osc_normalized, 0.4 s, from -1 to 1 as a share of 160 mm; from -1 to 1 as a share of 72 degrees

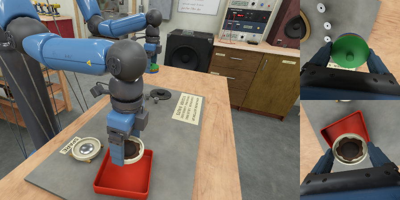R 565 -391 966, -1 0 -100, 15 99 0, 85. L 531 106 998, 0 0 -100, 16 99 0, 85. Base. Camera 655 -673 1287, -12 84 -52, 98 18 7

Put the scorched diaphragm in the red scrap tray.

[0.008, -0.033, -0.205, 0.000, 0.000, 0.000, -0.72, 0.000, 0.000, 0.000, 0.000, 0.000, 0.000, -0.60, 0.000, 0.000, 0.000]
